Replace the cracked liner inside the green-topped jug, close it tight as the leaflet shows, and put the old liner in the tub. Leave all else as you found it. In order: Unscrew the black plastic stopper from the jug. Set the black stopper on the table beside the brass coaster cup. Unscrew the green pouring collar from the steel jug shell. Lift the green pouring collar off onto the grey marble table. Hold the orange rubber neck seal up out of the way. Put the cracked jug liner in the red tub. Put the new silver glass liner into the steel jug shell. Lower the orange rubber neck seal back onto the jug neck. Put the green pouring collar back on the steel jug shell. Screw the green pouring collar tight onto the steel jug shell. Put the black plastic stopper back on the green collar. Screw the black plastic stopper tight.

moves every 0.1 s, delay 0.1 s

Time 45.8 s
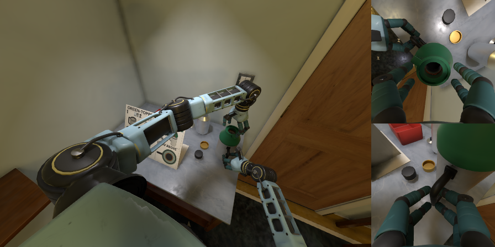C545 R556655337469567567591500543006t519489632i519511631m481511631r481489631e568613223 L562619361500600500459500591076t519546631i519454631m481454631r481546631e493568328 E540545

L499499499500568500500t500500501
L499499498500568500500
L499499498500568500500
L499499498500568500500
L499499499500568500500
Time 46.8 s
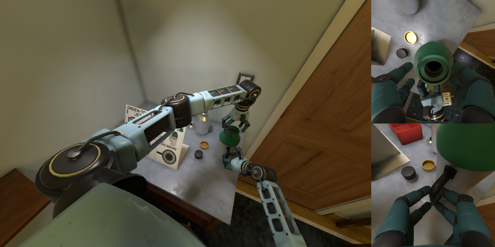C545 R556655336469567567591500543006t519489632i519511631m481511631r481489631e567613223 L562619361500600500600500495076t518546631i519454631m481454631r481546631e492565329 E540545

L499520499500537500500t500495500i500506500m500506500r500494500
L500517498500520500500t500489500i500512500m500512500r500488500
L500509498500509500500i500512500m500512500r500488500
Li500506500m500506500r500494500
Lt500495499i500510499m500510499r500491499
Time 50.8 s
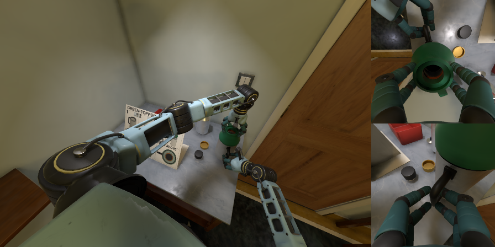C545 R556655336469567567591500543006t519489632i519511631m481511631r481489631e567613223 L562624361500600500411500545063t519540631i519461631m481461631r481538631e492571327 E540545

L499489498499552501500t500506500i500494500m500493500r500509500
L499496499500562501500t500503500i500496500m500496500r500505500
L500499499500566500500i500499500r500501500
L499499499500568500500t500499500
L499499498500568500500
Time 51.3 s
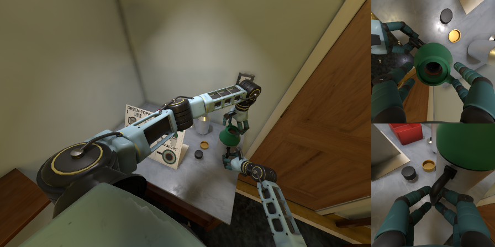C545 R556655337469567567591500543006t519489632i519511631m481511631r481489631e567613223 L562619361500600500464500593076t519546631i519454631m481454631r481546631e492567328 E540545

L498499498500568500500
L499499498500568500500
L499499499500568500500
L500499499500568500500
L499499499500567500500
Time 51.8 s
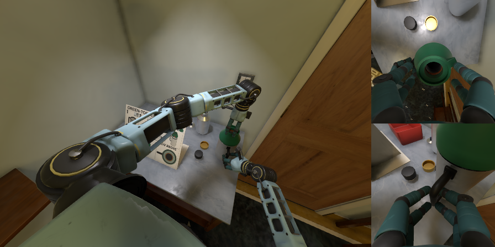C545 R556655337469567567591500543006t519489632i519511631m481511631r481489631e568613223 L562619361499600500562500579075t519546631i519454631m481454631r481546631e492566329 E540545

L499499498500567500500
L499499498500568500500
L499501498500566500500
L499510498499553499500
L499519499500537499500t500493500i500506500m500506500r500494500
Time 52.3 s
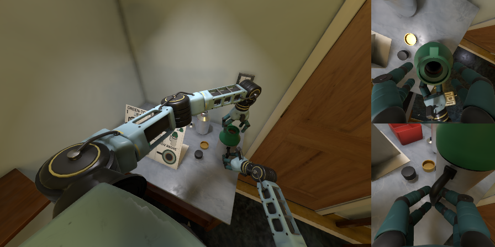C545 R556655336469567567591500543006t519489632i519511631m481511631r481489631e567613223 L562619361499600500599501489075t519546631i519454631m481454631r481546631e492564329 E540545

L499517499500520500500t500487500i500512500m500512500r500488500
Li500512500m500512500r500488500
L499502498500501500500t500499500i500501500m500501500r500499500
L498500498500493500500t499494499i500509499m500510499r500491499
L498500498500474500500t499484498i500524496m500525496r500476496
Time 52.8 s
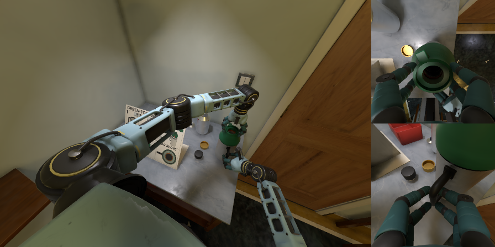C545 R556655337469567567591500543006t519489632i519511631m481511631r481489631e567613223 L562624361500600500590500457060t519538631i519461631m481461631r481538631e492566329 E540545

L499500498500453500500t499474494i500538489m500539489r500463489e503505497
L499500498500439500500r500465490
L499500498500434500500m500536490
L499500498500433500500t500476495
L499499498500432500500
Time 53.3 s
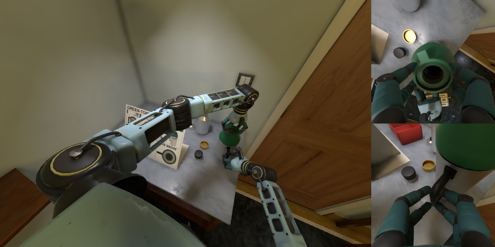C545 R556655336469567567591500543006t519489632i519511631m481511631r481489631e568613223 L562624361500600500598500520057t519536630i519463631m481463631r481536631e492567329 E540545

L499499498500432501500
L499499498500432501500
L499500498500433501500
L499500498501433500500
Rm500500501 L499499498501433500500
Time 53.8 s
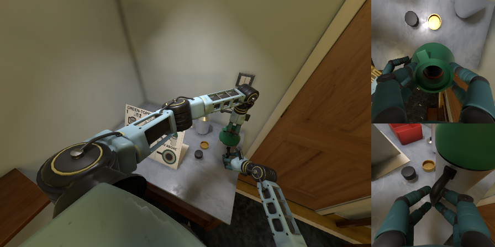C545 R556655336469567567591500543006t519489632i519511631m481511631r481489631e568613223 L562624361500600500534501594057t519536630i519464631m481463631r481536631e492568328 E540545

L499499498500433500500
L499500498500433500500
L499500498500433500500e505505496
L499500498500433500500
L500499498500436500500
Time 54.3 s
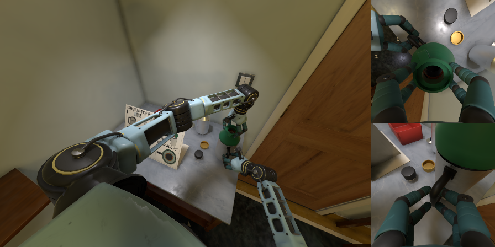C545 R556655336469567567591500543006t519489632i519511631m481511632r481489631e568613223 L562624361500600500439500579057t519536630i519464631m481463631r481536631e492570328 E540545

L500494498500455500500
Rm500500499 L500488498
L499478498500493500500
L499470498
L499467499
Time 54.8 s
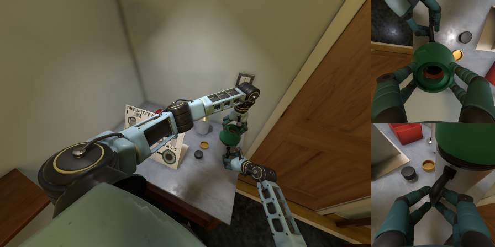C545 R556655336469567567591500543006t519489632i519511631m481511631r481489631e567613223 L562621361500600500405500531057t519536630i519463631m481463631r481536631e492570327 E540545

L499469499
L499479499
L499489498
hold
hold
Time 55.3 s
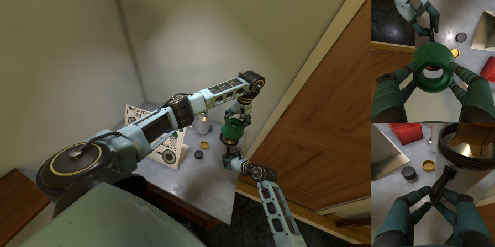C545 R556655336469567567591500543006t519489632i519511631m481511631r481489631e567613223 L562610361500600500405500531057t519536630i519463631m481463631r481536631e493565329 E540545

hold
Rt500489500i500511500m500511501r500489500 L488496497500506500500
Rt500488500i500512500m500512501r500488500 L477493496500513500500
Rm500511500 L466490495500519500500
L461490494500523500500
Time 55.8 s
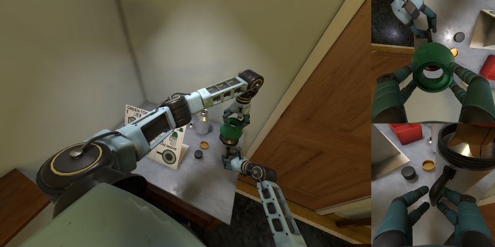C545 R556655337468567567590500543020t519482632i519518631m481518632r481483632e567613223 L559609360500600500407500536057t519536630i519463631m481463631r481536631e488566331 E540545

R500497496 L459489493500524501500
R502495494 L460491492499525501500e460494514
R503493492 L463494491499524501500e460490512
R504493492t500495500i500505500m500505500r500495500 L466499490499524501500
R504492491t500483500i500517500m500516500r500483500 L469504488499524501500
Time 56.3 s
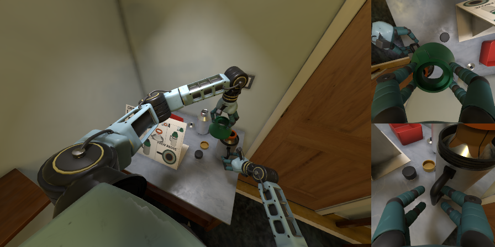C545 R557654335469567567590500543030t519477632i519523631m481523631r481477632e568613221 L543605358500600501425500566057t519536630i519463631m481463631r481536631e471567337 E540545

R503491491500501501500t500478500i500521500m500521500r500478500 L472509487499525501500
R504491490 L475513486499525501500
R504490490t500491499 L478517485499525500500
R504486493501501500500 L480520484499524500500
R503482496502501500500 L481523483499524501500
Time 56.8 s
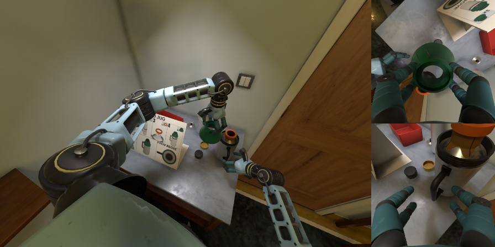C545 R558650332469567568591500542071t519455632i519543631m481543631r481456632e570614218 L531609353500600500454500589057t519536630i519463631m481463631r481536631e457568338 E540545

R503478500502502501500 L483525482500524501500
R502475503502502501500 L485527481500524500500
R502473505502503501500 L486529481500524500500
R501473506502503501500e499497508 L487531481499524500500
R501473508502503501500e498497510 L488532481500524500500
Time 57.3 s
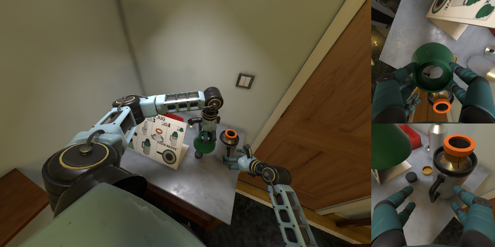C545 R560641332470565570592500539073t519455631i519544631m481545631r481455632e572613217 L524621346500600500489500599057t519536630i519463631m481463631r481536631e448571337 E540545

R501474510502503501500 L489533480500524500500
R502475512 L489534479500524500500
R502476513502503500500 L489534479500524500500
R502478516502503500500 L489534480500524500500
R501480518502503501500 L489534480500524500500
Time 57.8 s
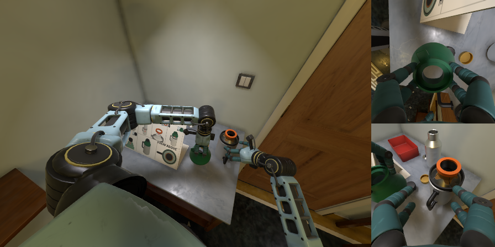C545 R560630337473563573594500535073t519455631i519544631m481545631r481455632e572611222 L519636338500600500525500597057t519536630i519463631m481463631r481536631e443575335 E540545

R501482520503503501500 L489534480500524500500
R502484521 L490535480500524500500
R503487523502503500500 L491535482500524500500
R503489524502503500500 L492535484500524500500
R502491524502503501500e493487522 L494535489500523500500
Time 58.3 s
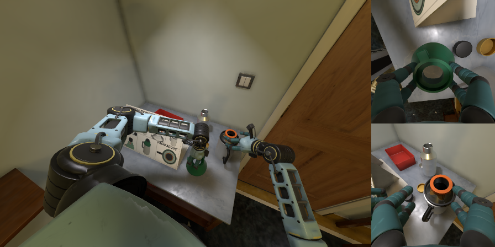C545 R561623347475561575595500531073t519455631i519544631m481545631r481455632e571607231 L514651330500600500558500581057t519536630i519463631m481463631r481536631e440579332 E540545

R502492523502503501500e492487521 L496533493500520500500
R502493520502502500500 L498527497500514500500
R501493517502502500500 L499521497t499482497i500528494m500527494r500473494
R501495514 L500512498t500494500i500510499m500510499r500491499
R502495512502502500500 L500506498t500501500i500499500m500499500r500501500
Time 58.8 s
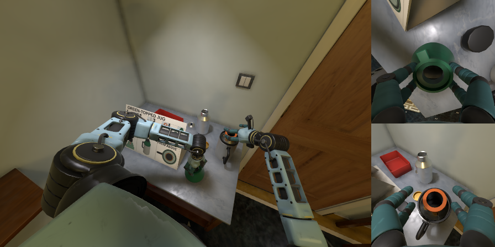C545 R562620357477559578596500528073t519455631i519545631m481545631r481455632e569601239 L513665327499600500577501563057t519536630i519463631m481463631r481536631e441583331 E540545

R501496508e502491508 Lt500503500i500497500m500497500r500503500
Lt500505500i500495500m500495500r500505500
L500500499t500509500i500491500m500491500r500510500
Lt499509500m500491500
Lt499505500i500495500m500495500r500505500
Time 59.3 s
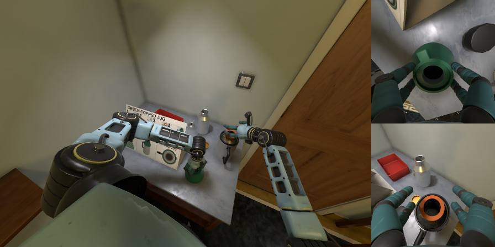C545 R563619361478557579596500526073t519455631i519545631m481545631r481455632e569599242 L513667327500600500578500563068t519542631i519458631m481458631r481541631e442584330 E540545

Lt499501501i500499500m500499500
Lt500499501
hold
Lt500499500
hold
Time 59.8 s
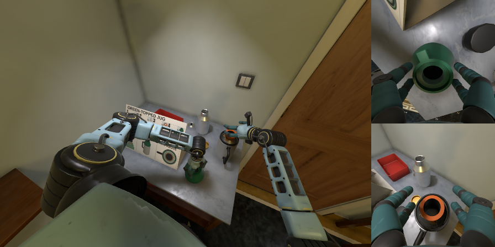C545 R563619361478557579596500526073t519455631i519545631m481545631r481455632e569599242 L513667328500600500578500563077t519547631i519454631m481453631r481546631e442584330 E540545

hold
hold
hold
R501499498 L501499498
hold
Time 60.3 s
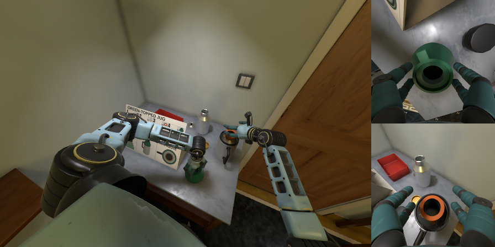C545 R563619361478557579596500526073t519455631i519545631m481545631r481455632e569599242 L513667328500600500578500563076t519546631i519454631m481453631r481546631e442584330 E540545

hold
hold
hold
R499505500 L500490499503506499500
R498511502 L500480499506511498500
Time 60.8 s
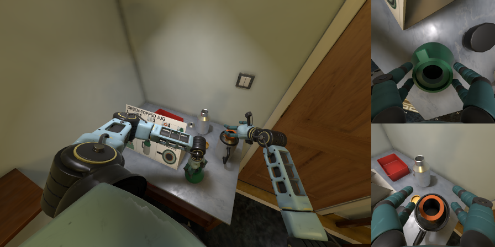C545 R563619361478557579596500526073t519455631i519545631m481545631r481455632e569599242 L513667327500600500578500563076t519546631i519454631m481453631r481546631e442584330 E540545

R497514503 L498471501509516497500
R498515501 L495468504510519497500
R499514500500500500500e503497502 L491467509511520497500
R500513498t500506500i500495500m500494500r500505500e505497501 L490467512511520497500
R501509498t500503500i500497500m500496500r500502500 L489468514511521497500
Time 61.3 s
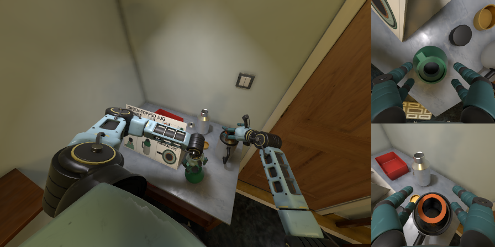C545 R562624362478557579596500527073t519455631i519545631m481545631r481455632e569598242 L512656329505599512590490543076t519546631i519454631m481453631r481546631e436579331 E540545

R500506498t500511500i500484499m500483499r500516499 L490469515511521497500
Rt500505500i500496500m500495500r500504500 L495472514511521497500
Rt500505500i500495500m500495500r500504500 L500474514511520497500
R500499498t500505499i500493499m500490499r500509499 L506477514511520497500
Rt500513498i500479496m500477496r500523496 L511480513511521497500
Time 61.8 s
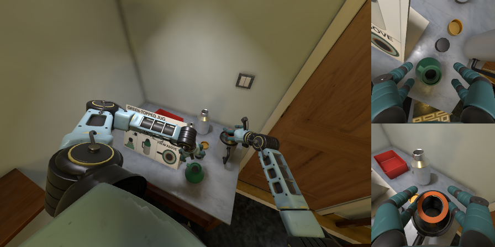C545 R562627363478557579596500527056t519464631i519536631m481537631r481461631e570598242 L509643336516596525597481511076t519546631i519454631m481453631r481546631e427570330 E540545

R501495498t500519496i500471492m500468491r500532492 L516482512511521496500
R500489498t500497501i500505501m500499500r500503500 L519484512511521496500
R500479496r500503500 L521485512511520496500
R499472491 L524486512511520496500
R496472474i500510501r500504500 L526486511511521496500
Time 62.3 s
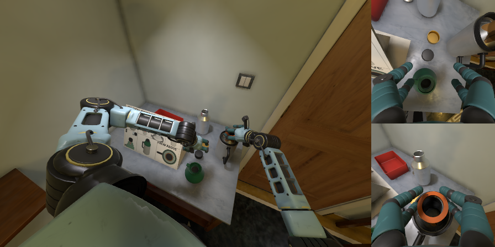C545 R562624362478558579596500527038t519470631i519524630m481536631r481463631e570598242 L516635343530590533595477477076t519546631i519454631m481453631r481546631e425568330 E540545

R494475457r500505500 L528487511511521496500e509498505
R491479444m500496500 L530488510512521496500
R490480439r500506500e509525458 L531488511512521496500
R490482439m500495499r500506499e507521458 L532489511512521496500
R490483439m500494499e506518459 L532490512511520496500
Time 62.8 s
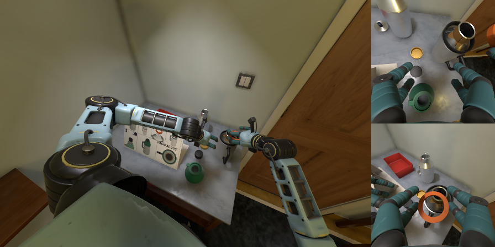C545 R560613345479557579597500526053t519465631i519534631m481537631r481464631e576606229 L528630348545582535581479445076t519546631i519454631m481453631r481546631e429567332 E540545

R490483439r500506499e507514459 L532491512511520496500
R490483440m500493499e507511460 L533491511511521496500
R491484446e506508465 L534490511511521496500
R492487455m500492499r500507499 L534490511511521495500
R495492471 L534490512511520495500
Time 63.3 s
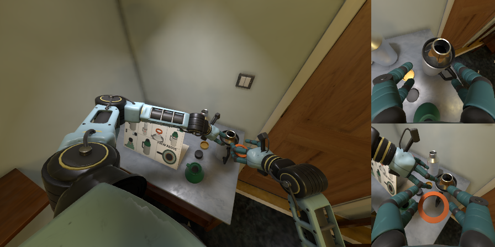C545 R555606320479557579597500526053t519465631i519534631m481537631r481464631e578613211 L543626354560574531559486420076t519546631i519454631m481453631r481546631e436568335 E540545

Rm500491500 L533490512511520496500
Rr500508499 L532491512511520496500
L529492511510518496500
Rm500490499 L519494507507512497500
Rr500509499 L509496502
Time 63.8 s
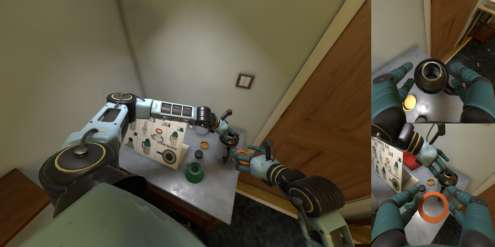C545 R554604313478557579596500526053t519465631i519534631m481537631r481464631e579613206 L558622359572566522531498405076t519546631i519454631m481453631r481546631e444567337 E540545

hold
Rm500489499
Rr500510499
hold
Rm500488498
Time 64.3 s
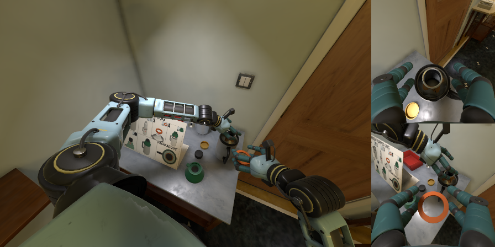C545 R554604313478558579596500527053t519465631i519534631m481536631r481464631e579613206 L560621360574564521527500404076t519546631i519454631m481453631r481546631e446567338 E540545

hold
Rr500511499
Rm500488498
Rr500512499
Rm500488498 L501500499t500495500i500505500m500504500r500495500
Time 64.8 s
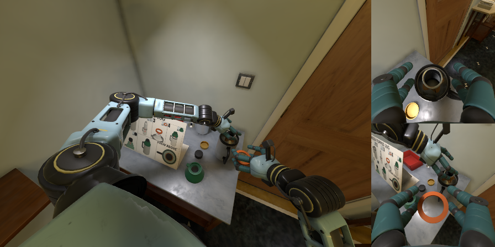C545 R554604313478557579596500527053t519465631i519534631m481536631r481464631e579613206 L560621360574564521527500404076t519546631i519454631m481453631r481546631e446567338 E540545

Rm500487498 L503506500
Rr500513499 L505512501m500504500
L507516501t500498500i500504500m500504500r500496500
Rr500514499 L507516501t500491499i500513499m500514499r500486499
L507515500500501500500t500497500i500504500m500504500r500496500
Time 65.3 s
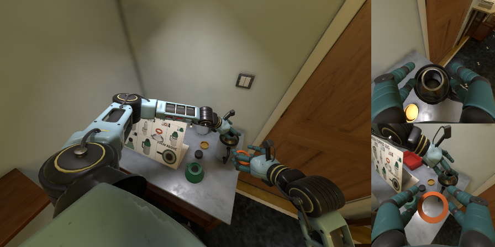C545 R554604313478558579596500526053t519465631i519534631m481536631r481464631e579613206 L561625361574564520527500404067t519541631i519458631m481457631r481542631e448569338 E540545

L506513500t500495500i500504500m500504500r500495500
Rm500486498r500515498 L504509500t500495500i500505500m500505500r500495500
Lt500495500i500505500m500505500r500495500
L500501500t500495500i500505500m500505500
L500500499t500498500i500503500m500504500r500496500
